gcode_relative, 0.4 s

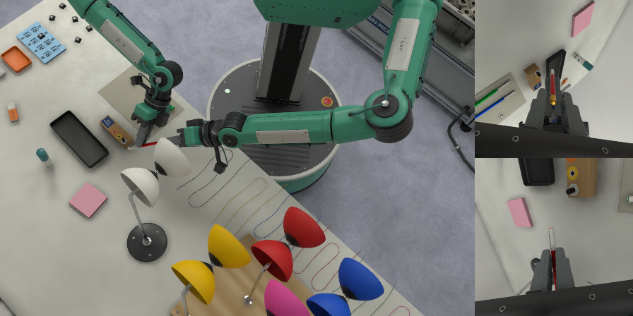R 448 -420 103, 58 -30 -75, -62 44 -65, 6. L 462 -342 146, 0 -84 -55, 44 -49 75, 20. Camera 1059 -175 1437, -41 2 -91, -9 99 6

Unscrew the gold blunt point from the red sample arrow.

T1 G91 G1 X0.0 Y0.0 Z0.0 A0.0 B0.0 C0.0 S0.0
T2 G91 G1 X-0.2 Y0.2 Z-0.9 A12.9 B-40.1 C-34.6 S20.3
